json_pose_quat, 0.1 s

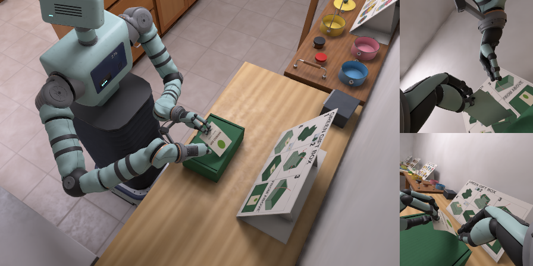R 576 -92 178, -4 51 -86, 88 42 21, 0, tips 11 33 104, 19 40 105, 3 41 105. L 544 -20 176, 91 1 -42, -42 0 -91, 0, tips 12 -36 104, 22 -42 104, 4 -46 105. Base. Camera 883 -554 1130, -31 45 -84, 86 51 -4
{"right": {"position": [0.576, -0.092, 0.178], "rotation": [0.150, -0.491, -0.831, -0.216], "gripper": 0.000, "thumb": [0.011, 0.033, 0.104], "index": [0.019, 0.040, 0.105], "middle": [0.003, 0.041, 0.105]}, "left": {"position": [0.544, -0.020, 0.176], "rotation": [0.382, -0.598, 0.594, -0.379], "gripper": 0.000, "thumb": [0.012, -0.036, 0.104], "index": [0.022, -0.042, 0.104], "middle": [0.004, -0.046, 0.105]}, "base": [0.000, 0.000, 0.000]}

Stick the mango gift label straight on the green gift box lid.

{"right": {"position": [0.576, -0.093, 0.178], "thumb": [0.012, 0.037, 0.103], "index": [0.018, 0.040, 0.104], "middle": [0.003, 0.040, 0.105]}, "left": {"position": [0.544, -0.018, 0.176], "thumb": [0.013, -0.052, 0.097], "index": [0.017, -0.036, 0.102], "middle": [0.003, -0.038, 0.101]}}
